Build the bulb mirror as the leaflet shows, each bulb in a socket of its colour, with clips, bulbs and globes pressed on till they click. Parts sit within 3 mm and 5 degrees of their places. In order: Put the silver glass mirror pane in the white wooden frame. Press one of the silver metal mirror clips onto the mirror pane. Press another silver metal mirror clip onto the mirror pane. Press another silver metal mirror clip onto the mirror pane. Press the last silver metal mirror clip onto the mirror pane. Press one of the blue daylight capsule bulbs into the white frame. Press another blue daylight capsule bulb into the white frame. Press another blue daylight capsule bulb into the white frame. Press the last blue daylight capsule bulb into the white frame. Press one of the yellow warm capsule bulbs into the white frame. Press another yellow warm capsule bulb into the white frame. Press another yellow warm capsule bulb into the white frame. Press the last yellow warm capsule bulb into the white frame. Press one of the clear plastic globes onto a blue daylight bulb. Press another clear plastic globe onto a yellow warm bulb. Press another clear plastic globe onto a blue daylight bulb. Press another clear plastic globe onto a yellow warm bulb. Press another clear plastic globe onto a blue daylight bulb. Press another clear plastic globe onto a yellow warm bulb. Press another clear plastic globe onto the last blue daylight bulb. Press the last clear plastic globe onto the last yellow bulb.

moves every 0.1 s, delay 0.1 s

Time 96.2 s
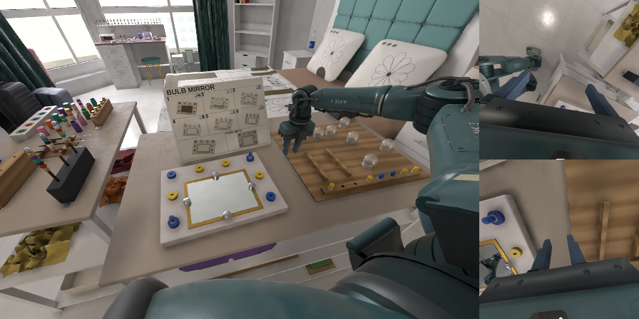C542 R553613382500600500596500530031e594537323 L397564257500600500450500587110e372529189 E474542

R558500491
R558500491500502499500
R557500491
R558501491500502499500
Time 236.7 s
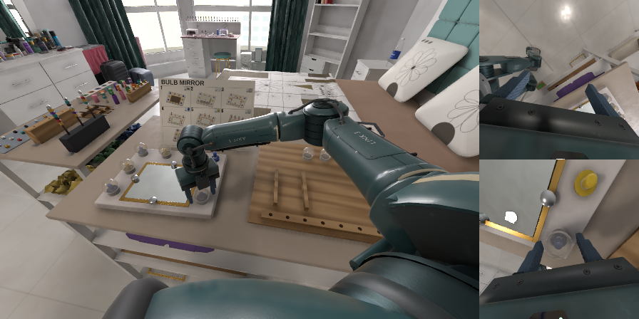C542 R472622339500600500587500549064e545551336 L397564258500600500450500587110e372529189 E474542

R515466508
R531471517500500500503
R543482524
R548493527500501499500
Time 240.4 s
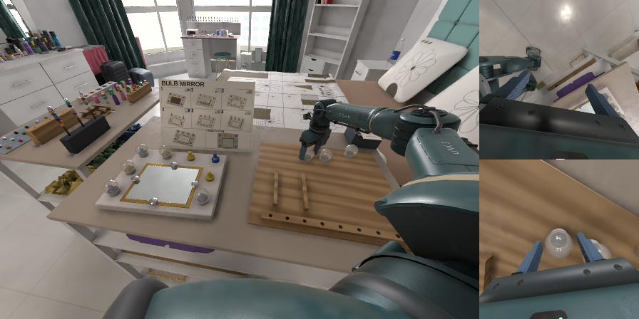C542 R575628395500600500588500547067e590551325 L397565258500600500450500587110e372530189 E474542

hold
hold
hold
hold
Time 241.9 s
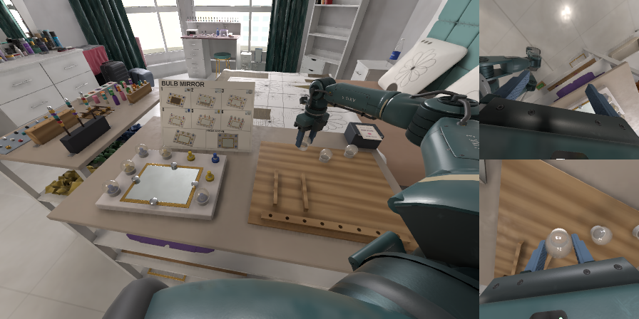C542 R562610391500600500591500541048e593544324 L397565258500600500450500587110e372530189 E474542

R446500482499508501500e485498510
R446500482499508501500
R445500483500508501500
R446500483500508500500
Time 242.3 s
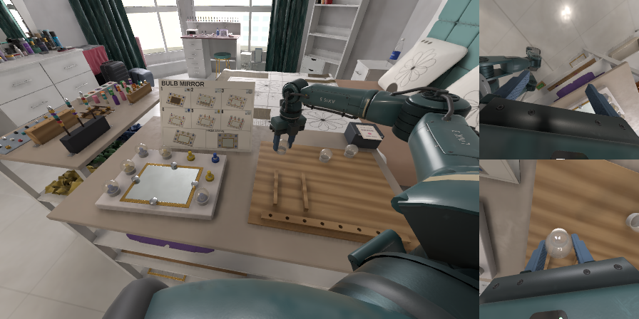C542 R540609384500600500595500530048e587543327 L397565258500600500450500587110e372530189 E474542

R446500482499508501500
R446500482499508501500
R447500482499508501500
R447500482500508500500
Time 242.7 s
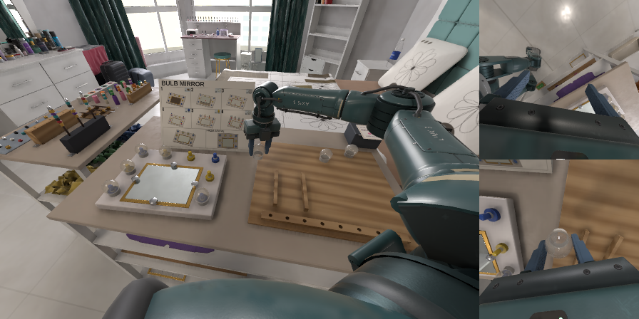C542 R517609377500600500598500519048e576544332 L397565258500600500450500587110e372530189 E474542

R446500482500508500500e461500510
R447500483499508500500e459499508
R451500485499508501500e463500505
R457501485500507501500e467502503
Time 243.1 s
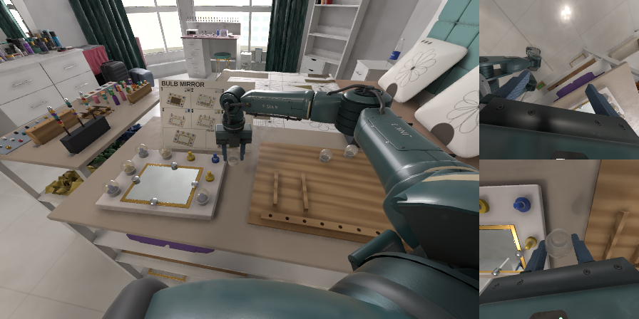C542 R494610370500600500600500507048e560545336 L397566258500600500450500587110e372530189 E474542

R464501488500506500500e471501501
R471501491500504500500
R481503494
R489504496
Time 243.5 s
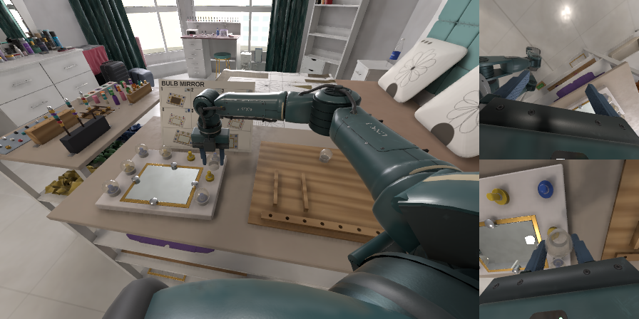C542 R478610365500600500600500498048e547545337 L397566258500600500450500587110e372530189 E474542

R496503499
hold
R500500500
R500500500500501500500
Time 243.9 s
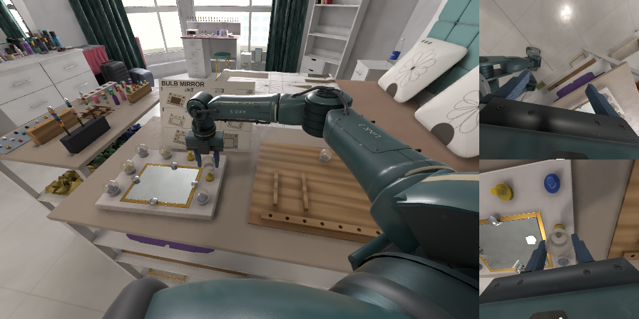C542 R475611364500600500600500498048e545546337 L397566258500600500450500587110e372530189 E474542

hold
hold
hold
R500507500
R499514499
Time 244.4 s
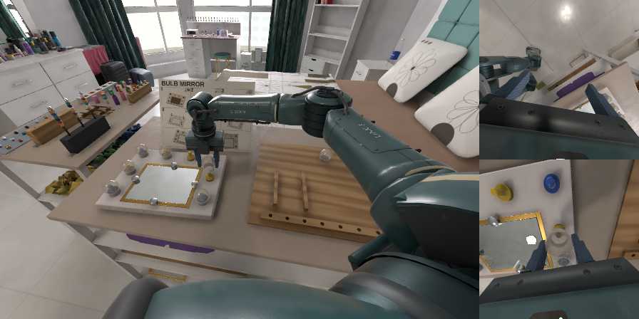C542 R475611364500600500600500497048e545546337 L397566258500600500450500587110e372530189 E474542

R499518499
R499517499
R499516500
R499514500
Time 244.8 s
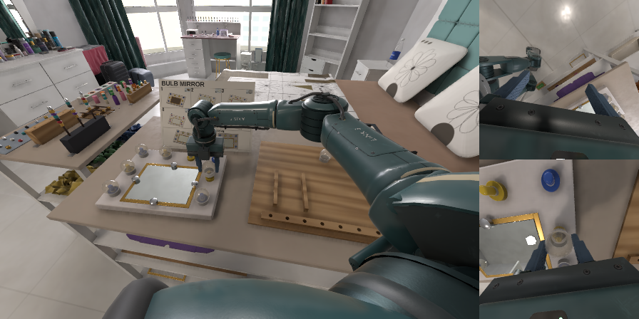C542 R475618364500600500600500497048e544549337 L397566258500600500450500587110e372530189 E474542

R500512500
R500510500
R500506500
R500503500
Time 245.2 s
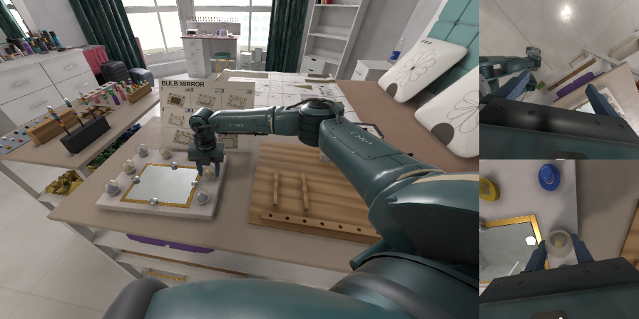C542 R475623364500600500600500497048e543552336 L397566258500600500450500587110e372530189 E474542

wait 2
R501508500
R501512499
R502516499
R503520499
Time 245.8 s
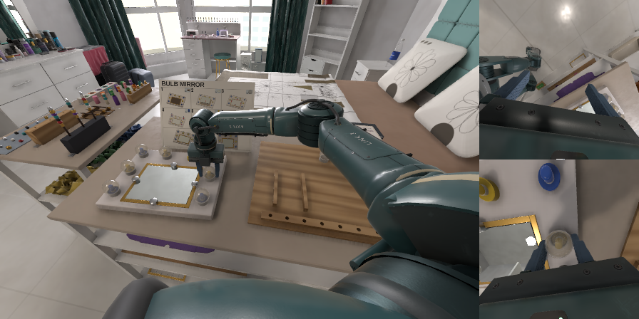C542 R475623364500600501600500497048e543552337 L397566258500600500450500587110e372530190 E474542

R503520499
hold
hold
R502510500
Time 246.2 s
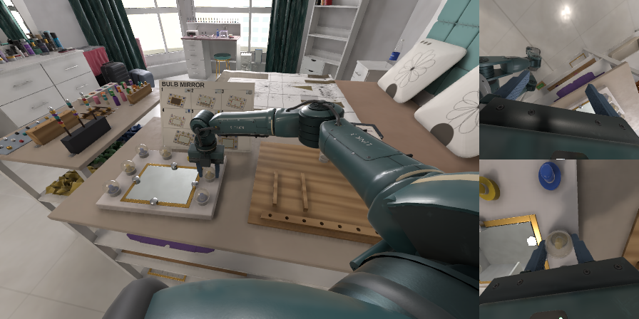C542 R475624364498600502600502498048e543553337 L397566258500600500450500587110e372530190 E474542

R501502501498500498516
R501500501
hold
hold
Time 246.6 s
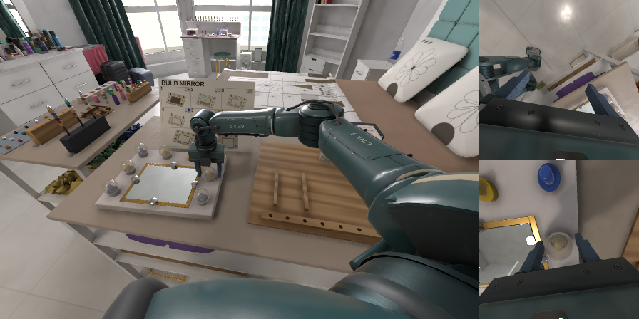C542 R475624364499600500600501498063e543552336 L397565257500600500450500587110e372530189 E474542

hold
R500500500
hold
hold
R500487500
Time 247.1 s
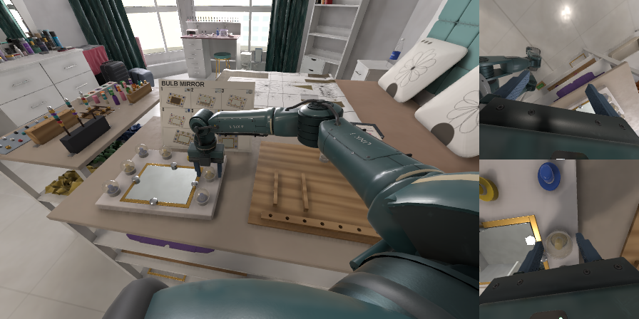C542 R475623364500600500600500498064e543552336 L397565258500600500450500587110e372530189 E474542

R503474501
R516470504501500501500
R531475508501500500503
R544485512502500500500
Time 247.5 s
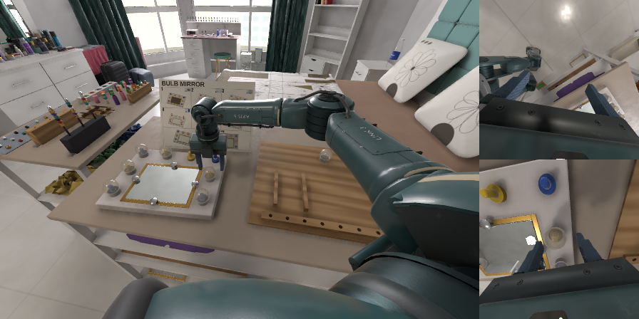C542 R479614365499600501600501497064e547548337 L397566258500600500450500587110e372530189 E474542

R551495514
R554500515502501500500
R553500515
R553500514502500499500
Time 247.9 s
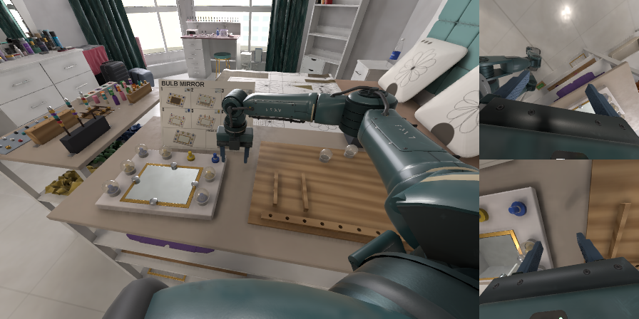C542 R500611370499600503600501497067e565546336 L397565258500600500450500587110e372530189 E474542

R554501514502500499500e539495487
R553501514
R553500515502500500500
R553500515
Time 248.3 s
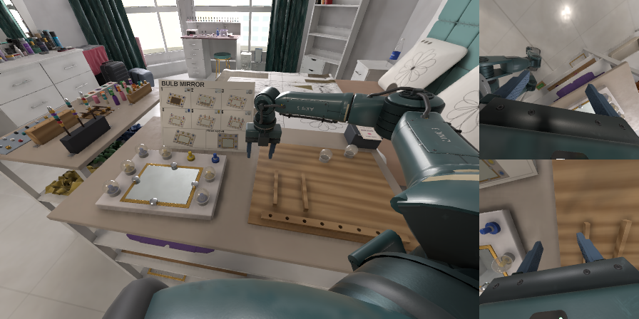C542 R523611376500600505600501497067e581544330 L397566258500600500450500587110e372530189 E474542

R554500515502501499500
R553500514502501499500
R553500514
R553500515502500500500
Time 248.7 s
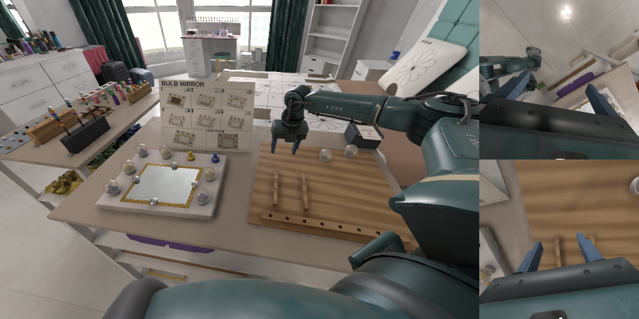C542 R546611382500600507600500496067e594544323 L397566258500600500450500587110e372530189 E474542

R553501515502500500500
R554500514502501500500
R554500514502501499500
R554500514502500499500
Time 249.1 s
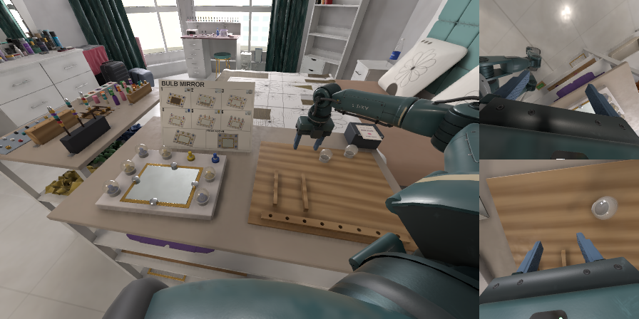C542 R568611387500600510600501496067e601544317 L397566258500600500450500587110e372530189 E474542

R552501514502500499500
R547503513502501500500
R540507511502501500500
R525511507
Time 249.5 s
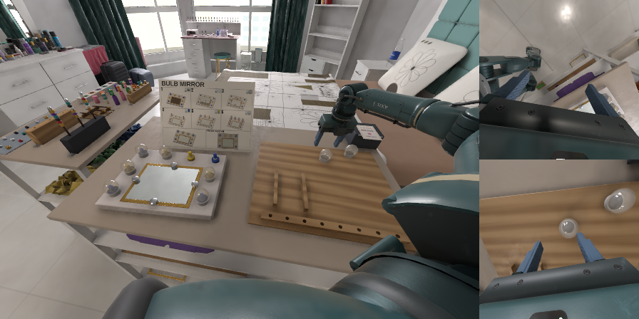C542 R589612393500599512600501495067e604544314 L397566258500600500450500587110e372530189 E474542

R512512504e498500502
R503509501
hold
hold
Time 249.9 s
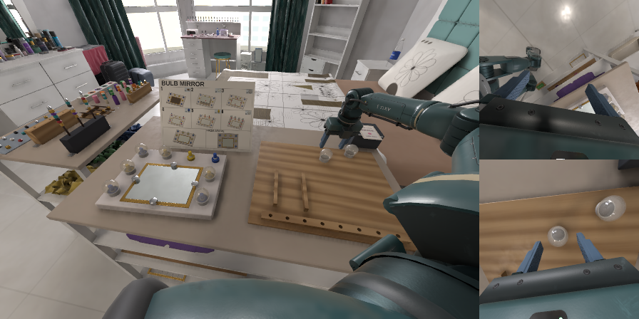C542 R594616394500599512600501495067e604545315 L397565258500600500450500587110e372530189 E474542

hold
hold
R498508500
R497516499500499499500
R497522499
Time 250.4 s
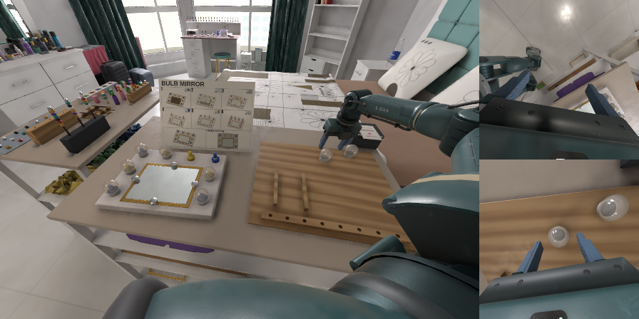C542 R594618394500599513600500495067e604545315 L397565258500600500450500587110e372530189 E474542

R498523500500500500500
R499521500
R500517500
R500509500
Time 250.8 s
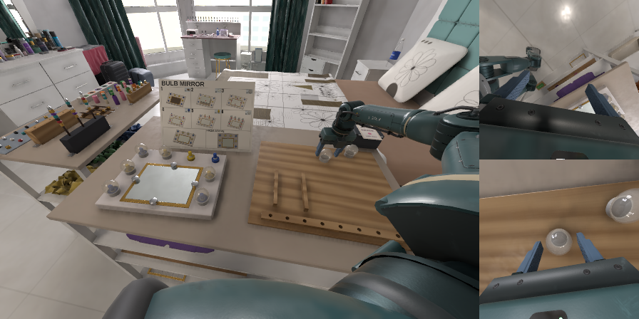C542 R593627394501599512600500496067e602548316 L397565258500600500450500587110e372530189 E474542

R500503500
R500500500
R500500500500500500467
hold
hold
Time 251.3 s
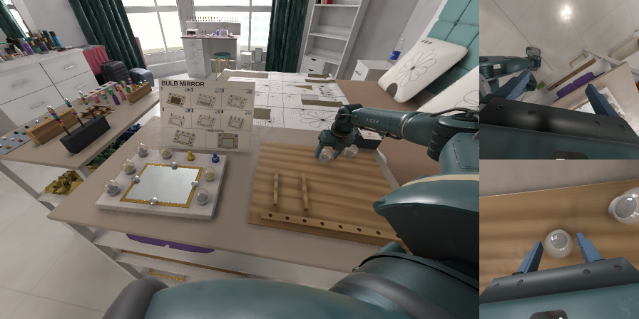C542 R593628394501599513600500496061e601549317 L397565258500600500450500587110e372530189 E474542

hold
hold
hold
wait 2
R500486500
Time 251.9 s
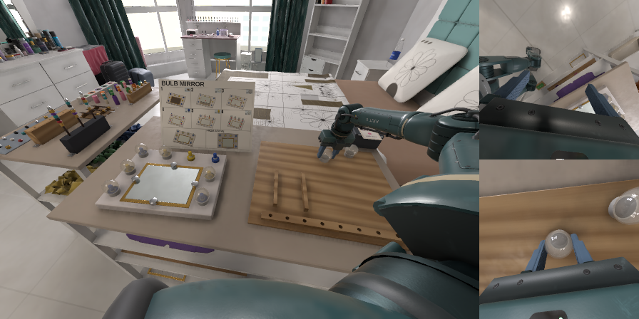C542 R593628394501599513600500496046e601549317 L397565258500600500450500587110e372530189 E474542

R499472500
R493460499
R483457499
R467467498
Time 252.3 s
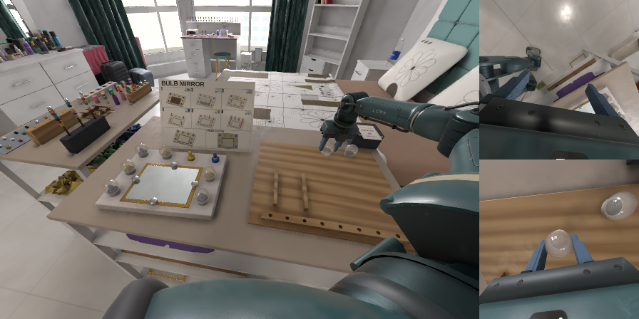C542 R591616394501599513600500496046e603546315 L397565258500600500450500587110e372530189 E474542

R453483497499499500500
R445494497
R444498497e484497515
R444500497
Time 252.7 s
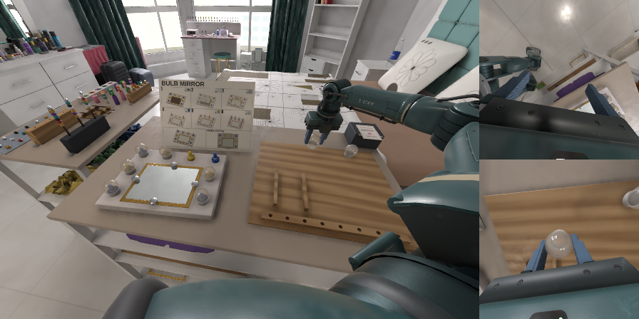C542 R571609393501599512600500496046e601544317 L397565258500600500450500587110e372530189 E474542

R444500497
R443501497499499501500
R443500497
R444500496
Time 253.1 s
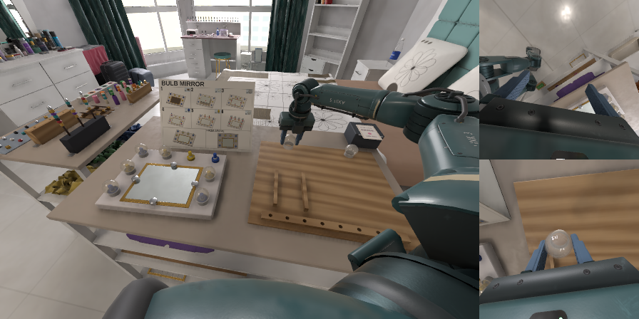C542 R548609392500599512600500497046e592543324 L397565258500600500450500587110e372530189 E474542

R445500496500499500500
R445500497
R445500497
R444501497
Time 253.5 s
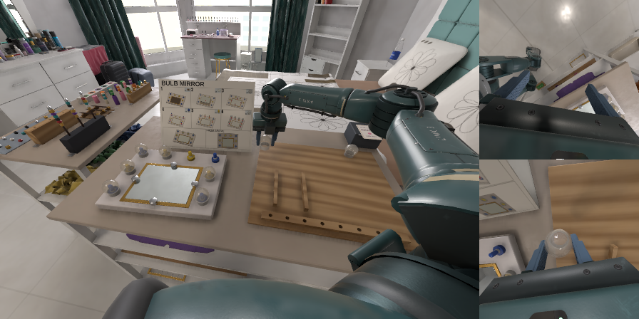C542 R524609391501599512600500498045e579544331 L397565258500600500450500587110e372530189 E474542

R445500497500499500500e458498511
R444500497
R445499497
R450501497
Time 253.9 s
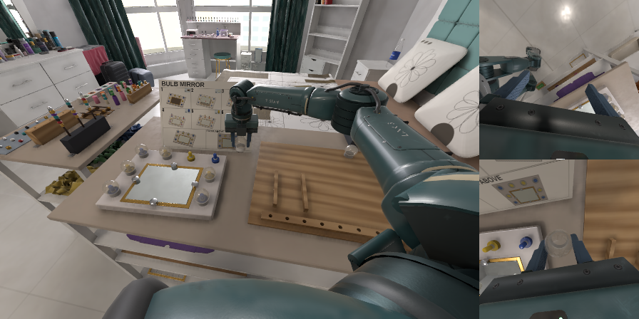C542 R501610390501599512600499499045e560545336 L397566258500600500450500587110e372530189 E474542

R454501497500499501500
R463502498
R471502498
R481502499500500500500
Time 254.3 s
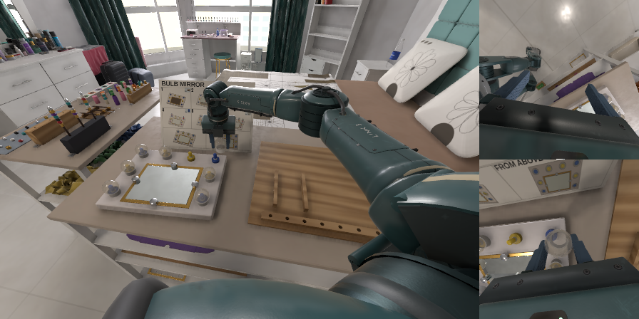C542 R483610389500599512600500499045e543546337 L397566258500600500450500587110e372530189 E474542

R488503500
R495502500
hold
hold
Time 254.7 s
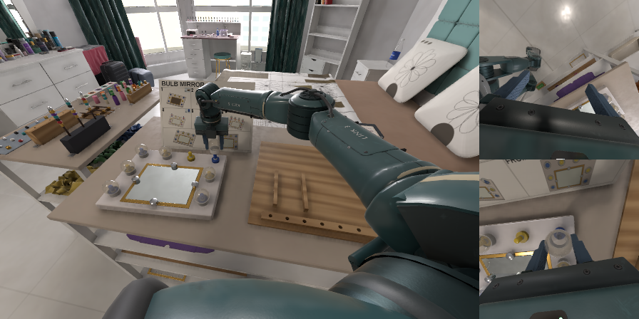C542 R478611389500599512600500499045e536547336 L397566258500600500450500587110e372530189 E474542

hold
hold
R499507500
R499514500
R499519499
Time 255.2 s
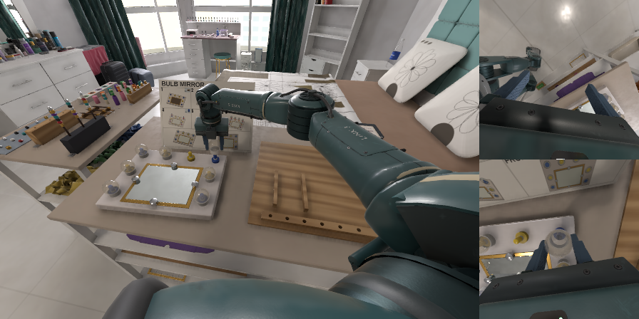C542 R478613389500599512600500499045e536547336 L397566258500600500450500587110e372530189 E474542

R499518499
R499516499
R500514499
R501513500
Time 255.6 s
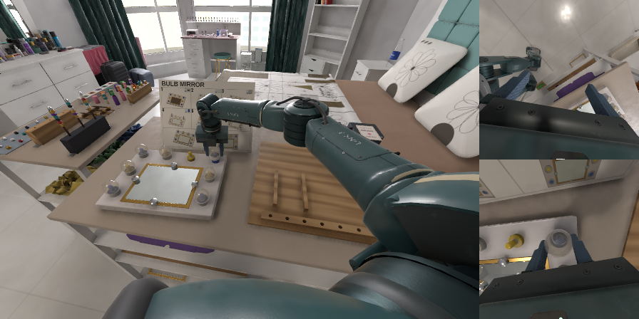C542 R478620388500599512600500499045e535551335 L397566258500600500450500587110e372530189 E474542

R500511501
R500507501
hold
hold
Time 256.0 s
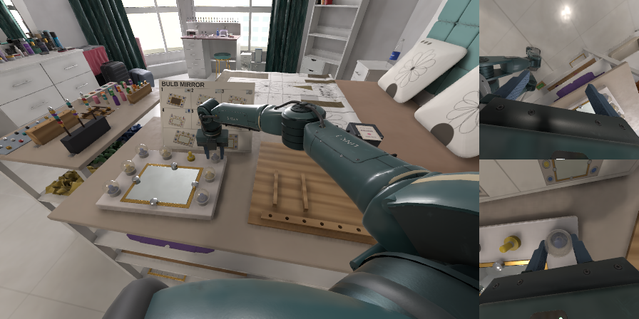C542 R478623389500599512600500500045e534553335 L397566258500600500450500587110e372530189 E474542

R501508500
R502512500
R502516499
R503520499
R503521499
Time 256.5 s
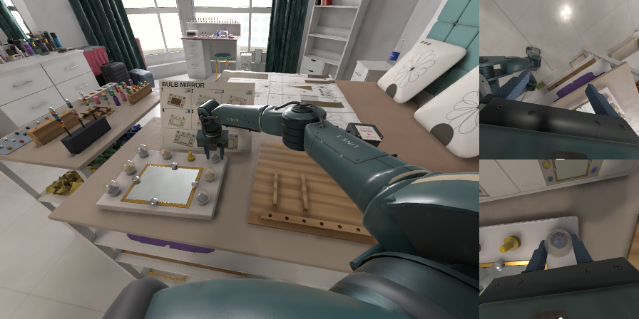C542 R478624389500599514600500500045e534553336 L397566258500600500450500587110e372530190 E474542

hold
hold
R502510500
R501502501498501499519
R501500501
